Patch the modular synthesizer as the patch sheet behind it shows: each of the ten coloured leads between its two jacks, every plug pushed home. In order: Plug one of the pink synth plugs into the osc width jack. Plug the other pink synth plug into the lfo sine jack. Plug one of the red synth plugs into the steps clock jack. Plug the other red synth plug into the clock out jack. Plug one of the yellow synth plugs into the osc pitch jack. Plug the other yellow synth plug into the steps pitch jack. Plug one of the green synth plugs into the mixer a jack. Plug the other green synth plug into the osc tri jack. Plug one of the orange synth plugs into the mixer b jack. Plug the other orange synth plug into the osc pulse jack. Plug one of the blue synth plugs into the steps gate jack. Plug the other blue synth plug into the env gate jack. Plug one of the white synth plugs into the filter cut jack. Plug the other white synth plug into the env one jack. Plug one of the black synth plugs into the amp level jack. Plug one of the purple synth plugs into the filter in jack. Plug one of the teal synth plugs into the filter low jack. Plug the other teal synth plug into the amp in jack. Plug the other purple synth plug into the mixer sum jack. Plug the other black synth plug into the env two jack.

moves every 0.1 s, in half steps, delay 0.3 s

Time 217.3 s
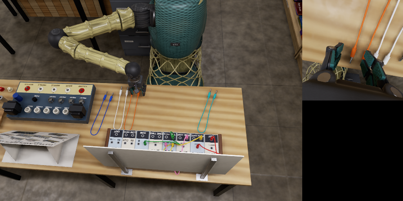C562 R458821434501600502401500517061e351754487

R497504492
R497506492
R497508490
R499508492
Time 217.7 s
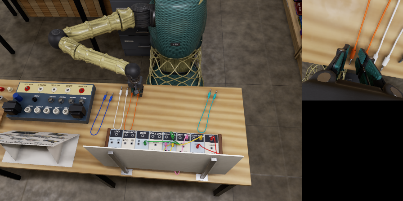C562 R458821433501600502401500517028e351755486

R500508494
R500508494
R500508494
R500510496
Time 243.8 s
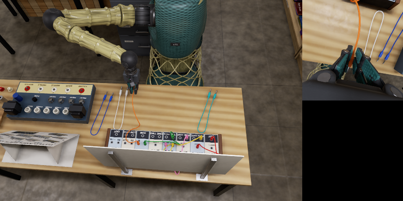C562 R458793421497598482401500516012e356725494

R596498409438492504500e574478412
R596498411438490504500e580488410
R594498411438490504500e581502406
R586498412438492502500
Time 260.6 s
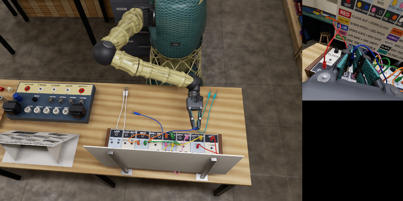C562 R538789361500517401400499500012e432722429

R500534500
R500518502
hold
R500502500
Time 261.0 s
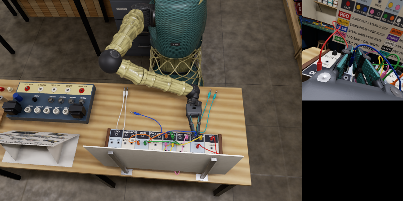C562 R537799358501503400400500499012e437731424

hold
hold
hold
hold
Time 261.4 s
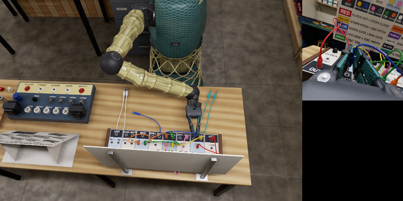C562 R537801358501503400400500499012e437733424

hold
R498500500
R496502500
R496504500
R498504500
R500504500
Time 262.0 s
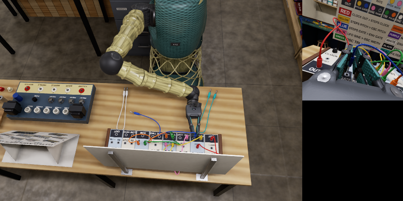C562 R537801358501503400400500499012e437733424

R500506500
R500508502
R500510502
R500510500
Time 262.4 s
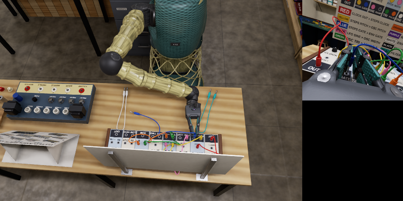C562 R537802358501503400400500499012e436734424

R500510500
R500512500
R500512502
R500510502
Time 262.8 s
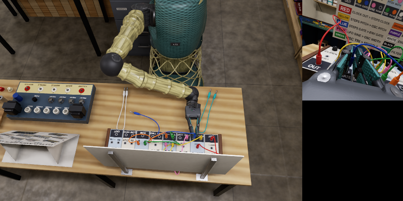C562 R537804358501503400400500499012e437735423

R500514500
R500516500e506502498
R500516500
R500514502
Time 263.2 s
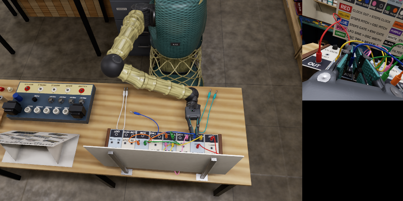C562 R537806358501502400400500499012e437737423

R500516500
R500520500
R500522500
R500522500
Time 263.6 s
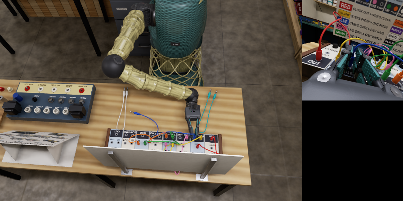C562 R537808358501501400400500499012e438738422

R500518500
R500518500
R500520500
hold
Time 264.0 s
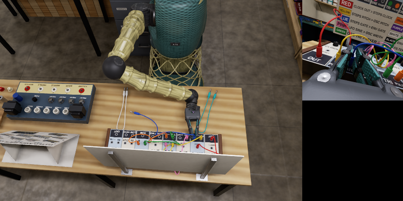C562 R537811358501502400400500499012e439739421

hold
R500514500504500502510
R500508500504500502508
R498500506
R499486518
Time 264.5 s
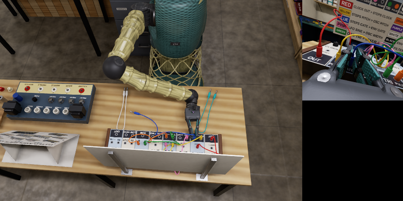C562 R537811358501501400400500499012e439740421

R501486540
R500488560e500486504
R501484574e502484504
R501478576500500500513e502482504
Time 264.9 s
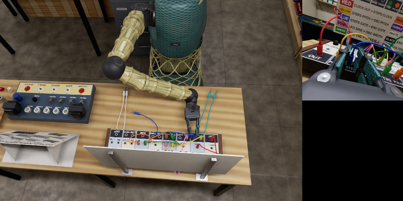C562 R536811360501503400400499499020e438739422

R500468558e496478506
R500460534500500500532e495472510
R499464516
R500478506
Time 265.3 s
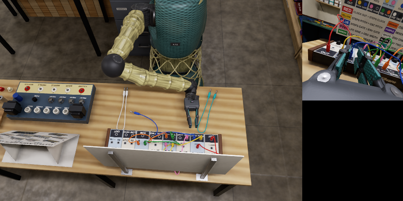C562 R536808375501503400400499499023e438736423

hold
R500498498
hold
hold
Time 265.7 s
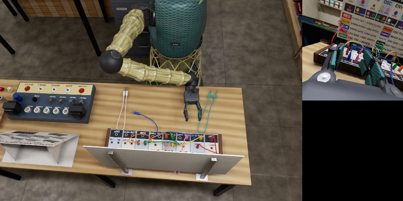C562 R536801380501503400400499499055e437731424

R500494500
R502484500
R502470502502500500500
R500460504506500500500
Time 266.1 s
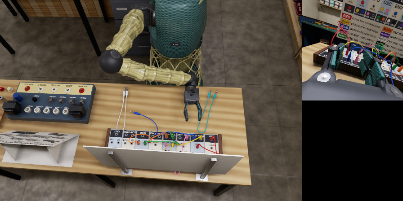C562 R536800380501503400400499499055e437731424

R499468508518500501500
R495480512532500500500
R483492519546500501500
R468500524554500500500
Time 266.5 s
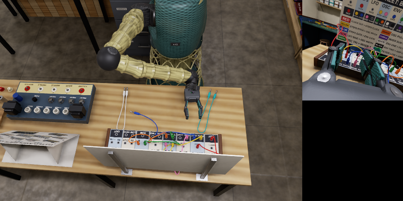C562 R536794380501507400400500499055e435727426

R448502530558500500500
R432504531560500502500
R424504532562500502500
R422502532562500500500
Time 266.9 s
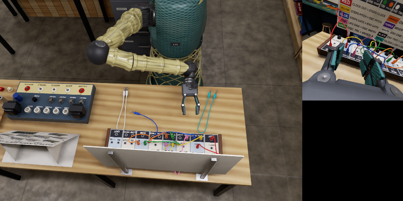C562 R531792384500541409400499499055e423723432

R420502534562498500500
R420502532562494502500
R420502528562484504500
R423502524561474506503e436534535
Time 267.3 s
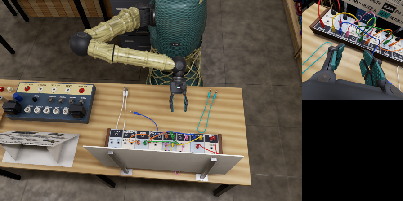C562 R515793392500576435400499499055e402720444

R425502517557462510500e451540522
R425502511549452513503
R424500507539446513500
R420500508527442514500
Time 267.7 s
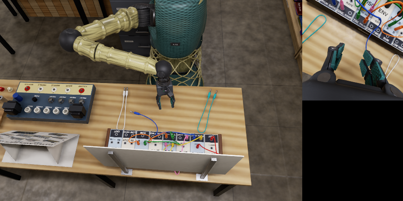C562 R498793398504597475401499484058e386724454

R416502506517440511500
R416504506506440506503e452532536
R416510506502442504500e447536542
R418522506500442502500e451536544
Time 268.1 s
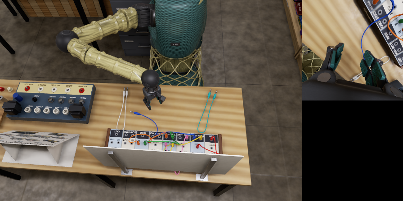C562 R481793400500600500417500445059e378730458

R428542505500446502500e455542539
R440562504500456502500
R460578503500470502500
R478582502500484502500
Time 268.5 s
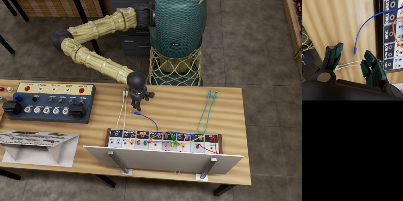C562 R464797401498600501448500414062e367737467

R494574500
R500560500
R500536500500500500500
R500518500
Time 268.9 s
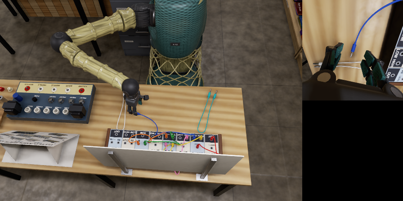C562 R456813402497600501466500406062e361746472

hold
hold
hold
R502500500500500500466
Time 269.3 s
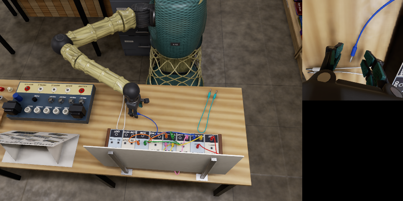C562 R456821402497600501466500406062e361749471

R506502498
R510504495
R512504495
R510506497
R510506497e502508494
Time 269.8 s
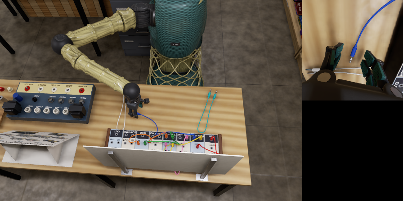C562 R456821401497600501466500406062e361749471

R510506495
R510506495
R510506495
R508506497
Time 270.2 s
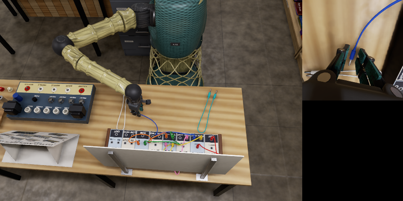C562 R458822400497600501466500406028e362750469

R506508498
R506510498
R504510500
R502510500
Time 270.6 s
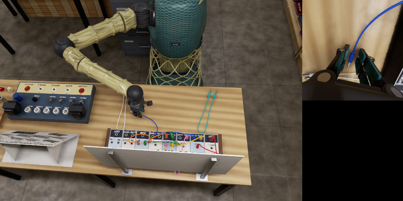C562 R460824399497600501466500406028e364750467

R502510500
R502510500
R500510500
R500510500
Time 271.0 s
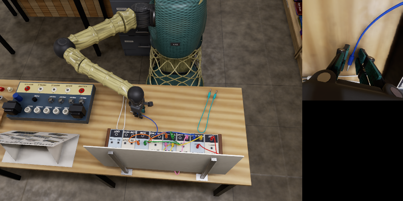C562 R461826399497600501466500406028e364751466

R500500500
hold
hold
hold
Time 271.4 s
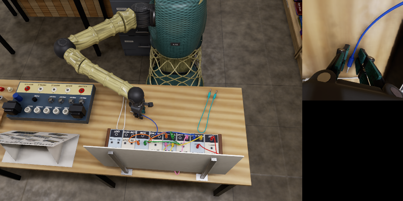C562 R461827399497600501466500406028e364752466

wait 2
R502500500500500500490
R502500500500500500490
R500500502500500500472
hold
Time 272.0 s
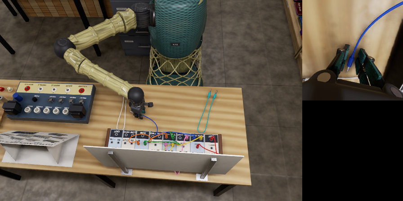C562 R461827399497600501466500406028e364751466

R500498500
hold
hold
hold
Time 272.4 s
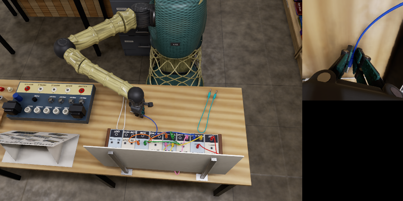C562 R461827399497600501466500406012e364752466

R502492500
R502480500
R502452502
R502422502
R504392498500506500500e505460508
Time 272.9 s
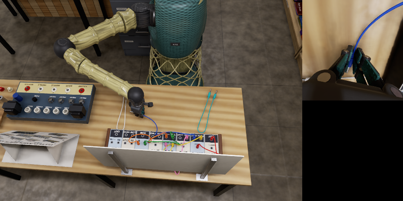C562 R461827399497600501466500406012e364751466

R507376491500514502500
R515386481500528502500
R524406472500540500500
R527440464500552500500
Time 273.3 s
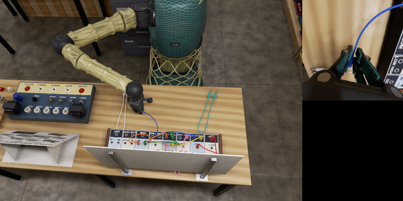C562 R461811399498600501465500406012e364745468

R529470460500558500500
R531492458500560498500e534488468
R531498458496562496500e528494472
R531500458485560493500
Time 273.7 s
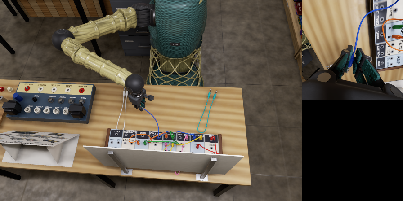C562 R465791393498600501440500420012e371734465

R531498458473558490500
R529498462461554487500
R527500462453548487500
R527498458445538490500e493496511
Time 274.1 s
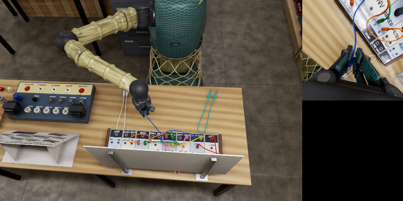C562 R472790384500600498410499456012e377731459

R529496456439528492500e496500504
R531498456435516495500e498504500
R531496458436506499500e500510494
R527496458436500499500e501526488
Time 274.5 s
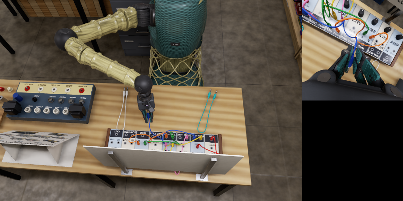C562 R478790375502594466400499491012e376729460

R521496456436498499500e499540484
R513496459436498501500e493552482
R507496461436498501500
R501498462438498500500
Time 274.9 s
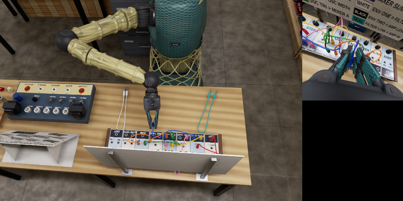C562 R484789365500569427400500500012e377731459

R497504464442500500500
R498520472452500499500
R499536482464498501500
R499548492478498502500
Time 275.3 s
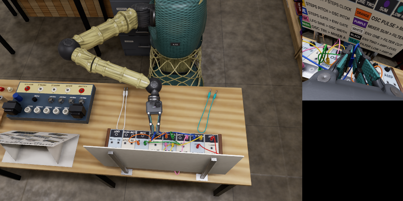C562 R485788355501530405400500499012e377743454

R500550498490500501500
R502536500
R502520502
R500508502
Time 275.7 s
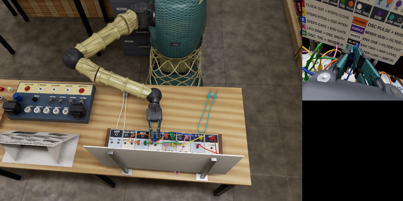C562 R485795351501504400400500499012e378756450

hold
hold
hold
hold
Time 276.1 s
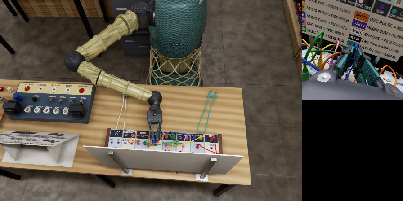C562 R485800351501502400400500499012e378760449

hold
R500498500
R500494500
R502488500
R502484500
R502482500
R500484500
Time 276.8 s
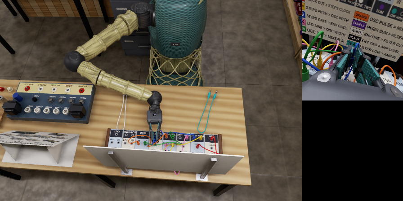C562 R485800351501503400400500499012e378759449

R494486500
R480490503
R466496506
R466504506
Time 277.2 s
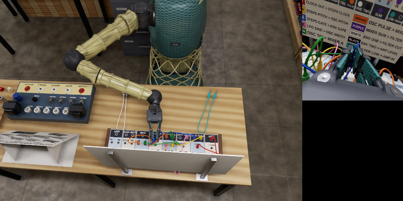C562 R485797351501503400400500499012e378757450

R476512504
R488526501
R498536500
R502530498
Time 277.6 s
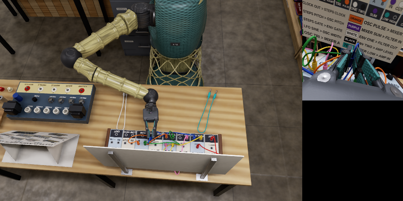C562 R479796352501503400400500499012e373757454

R506518498
R522508496
R539502491
R555500486
